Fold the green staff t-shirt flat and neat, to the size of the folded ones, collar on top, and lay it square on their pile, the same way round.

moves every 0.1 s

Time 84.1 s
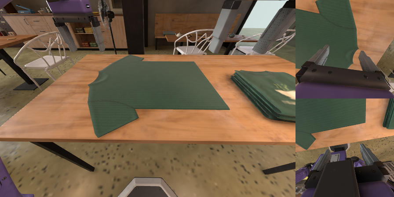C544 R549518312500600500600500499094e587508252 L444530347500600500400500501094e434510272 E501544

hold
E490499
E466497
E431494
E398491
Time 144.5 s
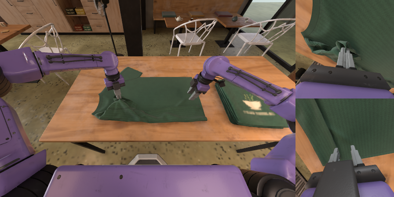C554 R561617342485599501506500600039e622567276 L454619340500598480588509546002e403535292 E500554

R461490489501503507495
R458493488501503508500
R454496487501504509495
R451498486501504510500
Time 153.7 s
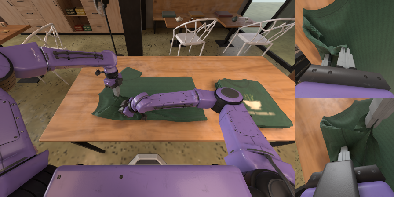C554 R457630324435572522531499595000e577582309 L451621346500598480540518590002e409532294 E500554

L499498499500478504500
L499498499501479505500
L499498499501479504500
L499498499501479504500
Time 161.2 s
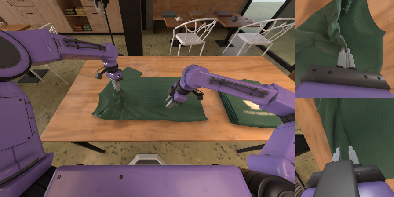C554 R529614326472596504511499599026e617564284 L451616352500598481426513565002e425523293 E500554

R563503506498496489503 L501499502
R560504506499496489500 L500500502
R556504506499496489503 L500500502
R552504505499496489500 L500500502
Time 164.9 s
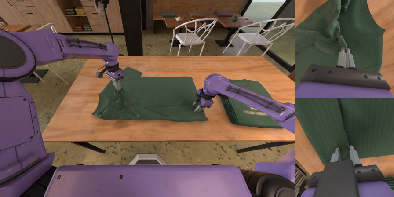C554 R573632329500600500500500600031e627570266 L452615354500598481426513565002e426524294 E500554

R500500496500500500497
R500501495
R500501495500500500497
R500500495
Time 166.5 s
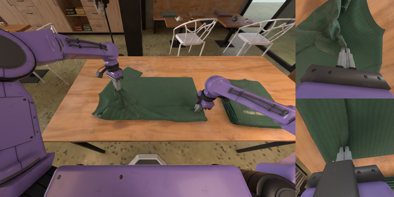C554 R573632326500600500500500600004e628570264 L452615354500598481426513565002e426524294 E500554

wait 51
R500498500 L500495500500501500500
R501495500 L500490500500502500500
R501492500 L500485499501503499500
R502491499 L499483498502503499500
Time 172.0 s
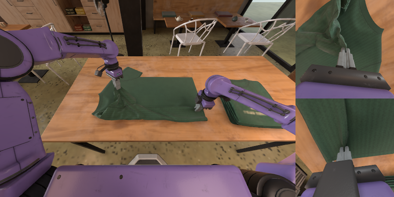C554 R573631326500600500500500600004e628569263 L452613354500598481427513567002e426523293 E500554

R502490499 L499482497502504499500
R502490498 L498481496502504500500
R501489498 L499479496502505500500
R502489498 L499478495502505499500
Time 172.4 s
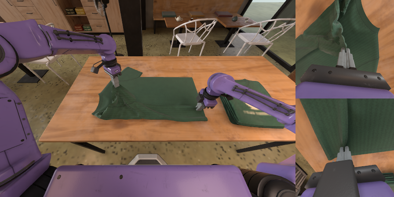C554 R574627326500600500500500600004e629569262 L451606353500599484430512571002e424519289 E500554

R502488497 L499477493502506499500
R502489497 L499478493502506499500
L499484495
R501496499
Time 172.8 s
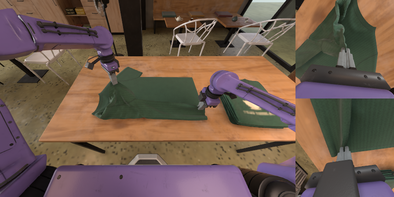C554 R575624325500600500500500600004e629568261 L451599351500599486436510576002e423516285 E500554

hold
hold
hold
hold
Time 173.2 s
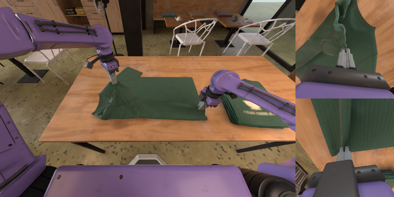C554 R575623325500600500500500600004e629568261 L451598351500599486436511576002e422516284 E500554

hold
hold
R500497499 L500495497501502500500
R500494499 L499490494501503500500
R501491498 L499484491502504499500
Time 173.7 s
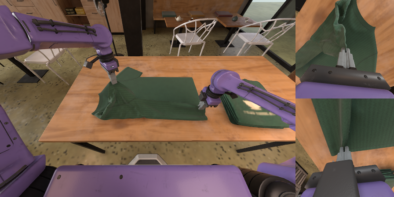C554 R575623325500600500500500600004e629568260 L451597350500599487437510577002e422515283 E500554

R501489497 L498482490501504499500
R502488496 L498480488501505500500
R502488496 L498479487501506500500
R502488495 L499479484502507500500
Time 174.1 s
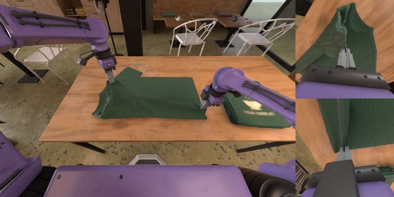C554 R576619324500600500500500600004e630567259 L451590346500599489441509581002e420512278 E500554

R502487494 L499478482502507499500
R502486492 L499478480502508499500
R503487492 L499477478502508499500
R503488491 L500477476503508500500
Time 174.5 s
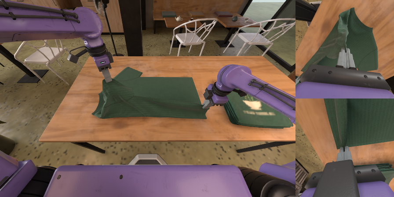C554 R576614321500600500500500600004e630567257 L450583339500600492449507586002e416508270 E500554

R503489490 L500478474503508500500e484494472
R503489487 L500478471503509500500e476499474
R503490486 L499478468503510499500e467506476
R502491484 L499479466503510500500e462511478
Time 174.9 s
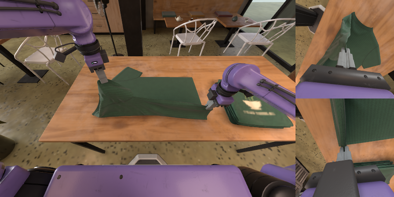C554 R577610317500600500500500600004e631567254 L450575330500600496458504591002e408507260 E500554

R502493483 L500483465503510500500e459518484
R502496482 L500490465502509500500e459522489
R503499483 L500497466502508500500e462524493
R503503483 L499506467501507500500e467524496
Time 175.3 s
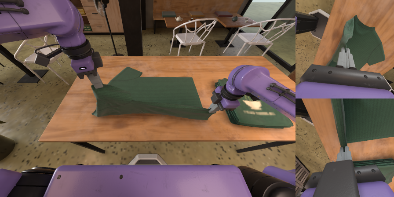C554 R578608311500600500500500600004e632568248 L450570317500600500469500595002e394514255 E500554

R503506483 L500513468500507500500e470525499
R502508483 L500518469499507500500e473525501
R502509484 L501518470499506500500e476525502
R501508486 L500516472499505500500e479524501
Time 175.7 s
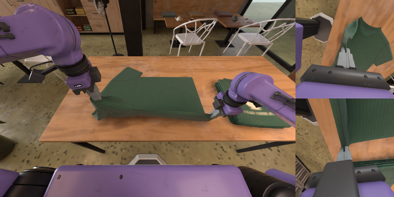C554 R579611305500600500500500600004e632571242 L450576306500600501477499597002e384523254 E500554

R501506488 L500513473499504500500e482522500
R501505489 L500511474e484521500
R501504490 L500509476500502500500e486519500
R501503491 L500508478e488518501
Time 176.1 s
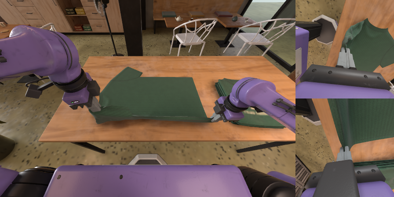C554 R579613301500600500500500600004e633572238 L451580297500600500480500598002e378530254 E500554

R500502492 L500507480500502500500e490516502
R500502494 L500506482e492514502
R500502495 L499505485e494512501
L500503490499501500500
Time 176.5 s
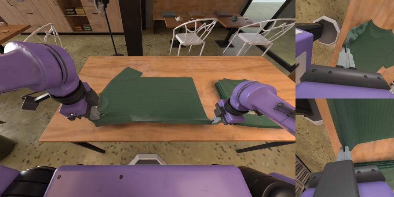C554 R579614299500600500500500600004e632573235 L450582291500600501482499598002e375536255 E500554

hold
hold
R501500500 L500500500
hold
hold
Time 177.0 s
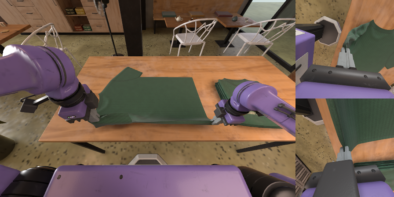C554 R580614299500600500500500600004e632573235 L450583289500600500482500598002e374536255 E500554

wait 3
L502499501501501498500
L504497501501501495500e495510501
L507496502501501492500e491516502
R500499501 L508495502501501489500e490522503
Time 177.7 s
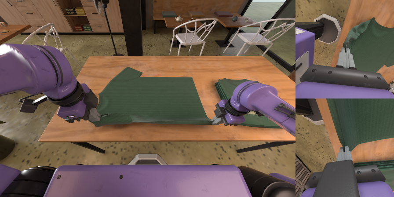C554 R580614299500600500500500600004e632573235 L452582290505600501483500599002e373539255 E500554

L510495503502501487500e490523502
R500499502 L511495504503502486500e490523499
R500499502 L513496505503502485500
R500499502 L514497505503502484500
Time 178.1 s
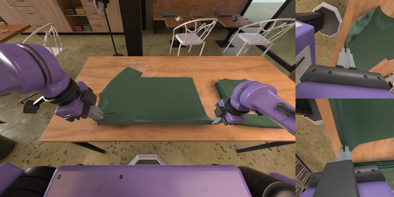C554 R580614299500600500500500600004e632573236 L456580291521598503485500599002e370547255 E500554

R500499502 L515498506502502484500
R500499503 L515498506502503484500
L515498507502503485500
R500499503 L514498508502503485500
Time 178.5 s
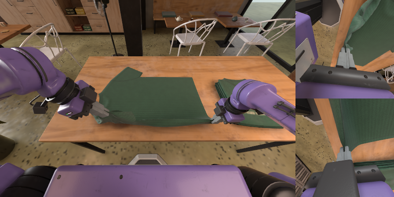C554 R580613300500600500500500600004e633573237 L461580293539592505488500599002e368552253 E500554

R500499502 L513499508501502486500
R500499503 L512499507501502488500
L511499507501502490500
R500500502 L509499506502501492500
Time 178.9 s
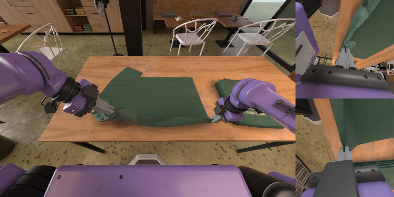C554 R580613301500600500500500600004e633572237 L465579296553585505490500600002e367556252 E500554

R500500501 L506500504501501494500
hold
hold
hold
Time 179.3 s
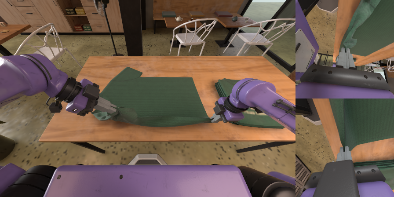C554 R580613301500600500500500600004e633572238 L467579297557582505491500600002e366557252 E500554

hold
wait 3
R500500502499500500500 L496500503500498501500
R500500503498500500500 L491500506500497503500
R500500505497500500500 L487501509499495504500
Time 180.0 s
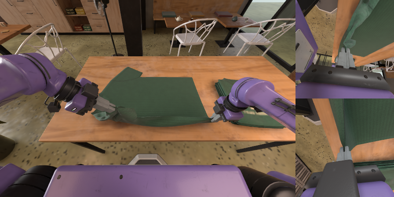C554 R579613302500600499500501600004e632572239 L465579298556583506489500599002e366558252 E500554

R500500505497500500500 L485501510499494505500
R500500506496500500500 L485502512499493505500
R500500506496500500500 L485502514499493506500
R500500507496500500500 L486503516499493507500
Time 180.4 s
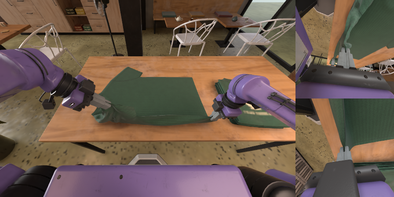C554 R579613304500600494500506600004e632571243 L460580303550586509481500598002e366558252 E500554

R500501508496500500500 L487503518498492507500
R500501508495500500500 L489504521497492507500
R500501508494500500500 L492504523495492506500
R500502510494500500500 L493506526493492506500
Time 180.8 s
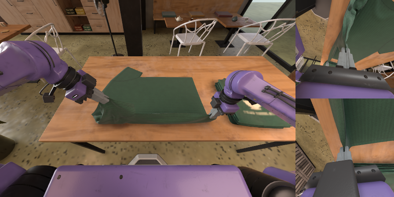C554 R580613307500599488500512599004e632569248 L456581310542590510472503596002e368554255 E500554

R500503511495500500500 L494507529491491505500
R500504511495500500500 L495509532491491505500
R500504510494500500500 L495510534491491506500
R500504510494500500500 L496512534491491506500e517484528
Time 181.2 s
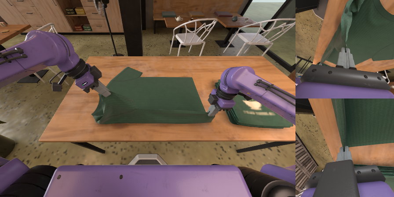C554 R579615311500598481500519598004e631568254 L454585321535594503461512591002e372546263 E500554

R500505510494500500500 L496513534490491506500
R500505510494500500500 L498515532490491504500
R500506509494500500500e495501517 L499517531490491502500
R501507509494500500500 L500520529490490501500
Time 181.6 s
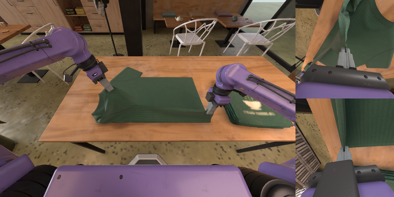C554 R579617314500596474500526596004e629566260 L453590332530595494451521585002e379542273 E500554

R500508508494500500500 L500523528490490501500
R500508508494500500500 L500525527490490501500
R500509508494500500500 L500527526490491500500
R500509507494500500500 L500527524490491500500
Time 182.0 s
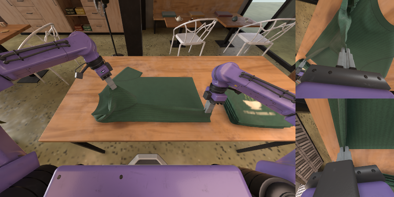C554 R580619317500594466500534594004e627567266 L453599342531594485442531575002e385542282 E500554

R500508507495500500500 L500527522491491500500
R500508506495500500500 L500526520491492500500
R500508505495500500500 L500526519492493499500
R500508504495500500500 L500525517492494499500e513515519
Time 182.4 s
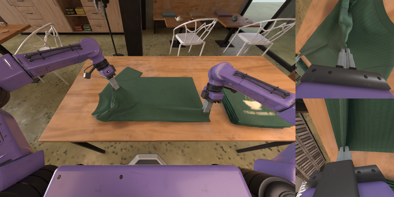C554 R580622319500592460500540592004e625567270 L453608349533592478435539566002e392544289 E500554

R500508504495500500500 L500526515492493499500
R500508504496500500500 L501525513493494499500
R500508503496500500500 L501524511494494499500
R500508502496500500500 L501522509495495499500
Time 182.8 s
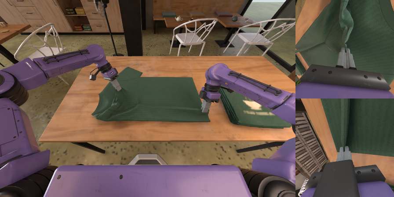C554 R580625320500589455500545589004e624567274 L454617353536589472431545557002e396550295 E500554

R500507502 L500520507496495498500
R500506502497500500500 L499519506
R500506501497500500500 L499518505499497498500
R500506501 L500516504499497498500
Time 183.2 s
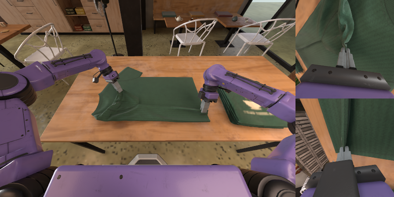C554 R580628321500588452500548588004e622567276 L454624356538588471430548553002e398553298 E500554

R500505501498500500500 L500514503499497498500
R500503501 L500509502
hold
hold
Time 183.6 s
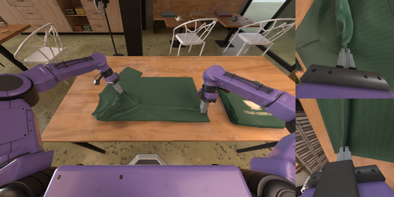C554 R580629321500587451500549587004e622568277 L454627356540587471430550551002e398556299 E500554

R500500499
hold
hold
L500503501
R500501500500500500514 L500505502499500500514
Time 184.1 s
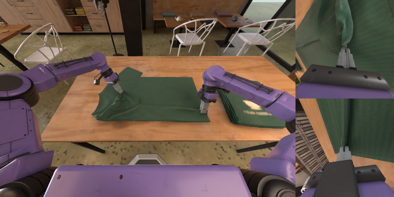C554 R580629321500587451500549587004e622568277 L453627356540587471430550551002e398556299 E500554

R500500498 L502504501
R500498496500500500518 L503500500500500500530
R500496494 L505497498
R500496493500500500509 L505496496500500500534
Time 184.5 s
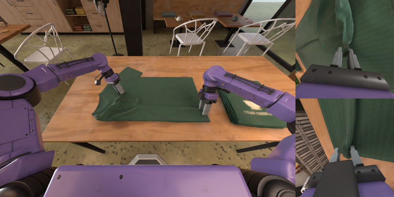C554 R580628320500587451500549587036e622568276 L454628356540587471430550551033e399556299 E500554

R500496494 L504497497
R500497496 L503498498500500500500
R500497500501500500500 L500496501501501501500
R500496504502500500500 L496494504502502502500
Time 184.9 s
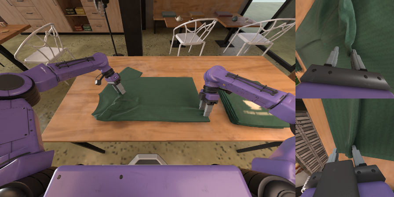C554 R580627319500587451500549587045e623567275 L455627356540587471430550551039e399555299 E500554

R500494508504500500500 L493491507504504504500
R500493511506500500500 L492490510505505505500
R500493514507500500500e501502499 L492489512505506507500
R500492517508500500500 L492490513506507507500e509496505
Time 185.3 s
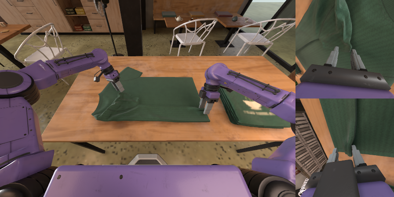C554 R580625322500590457500543590045e623567275 L453623359534590473430543557039e401553300 E500554

R500493520511500500500 L494491514508509509500
R500493523514500500500 L496492516510510509500
R500493525516500500500 L497492516511512510500
R501493526516500500500 L498492516512512510500
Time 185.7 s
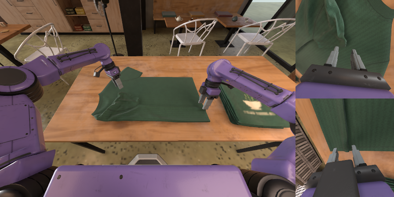C554 R580623330500595470500530595045e623568274 L451620364521596480434529569039e405551301 E500554

R501494528516500500500 L498493516512512510500
R501495528515500500500 L498494516512511509500
R501496527514500500500 L498495515511511508500
R501496525513500500500 L499496513510510508500
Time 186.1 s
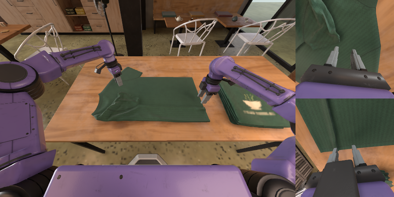C554 R580621338500599486500514599045e623568274 L450618369509599490441513580039e407548301 E500554

R501496522511500500500 L500498510508508507500
R501497518509500500500 L500498509506507505500
R500498511506500500500 L500499506504504503500
hold
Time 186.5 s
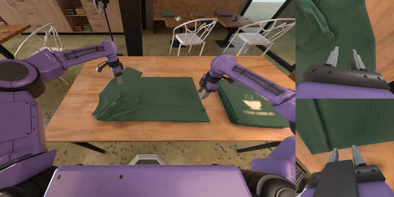C554 R580620346500600499500501600045e623568274 L450617373501600499450501586039e409546302 E500554

R500500501
hold
hold
B504500500
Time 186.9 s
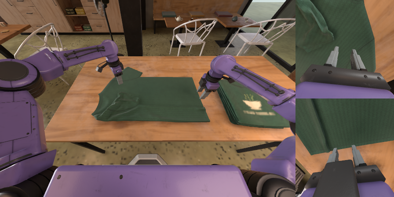C554 R580620346500600500500500600045e623568274 L450617373500600500450500586039e409546302 E500554

B515500500
B530500500
B545500501
B555500501
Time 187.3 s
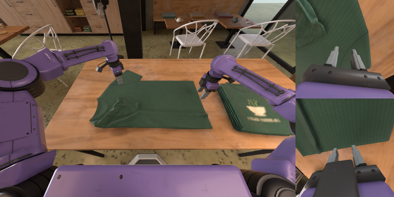C554 R580620347500600500500500600045e623568272 L450617374500600500450500586039e409546300 E500554

B561500501
B560500501
B555500501
B544500500
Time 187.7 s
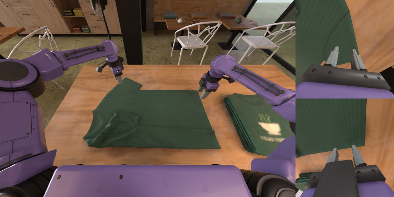C554 R580620346500600500500500600045e623568274 L450618373500600500450500586039e409546301 E500554

B530500500
B514500500
hold
hold
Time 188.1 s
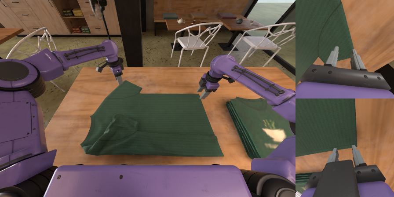C554 R580620346500600500500500600045e623568274 L450618373500600500450501586039e409546301 E500554

hold
hold
hold
hold
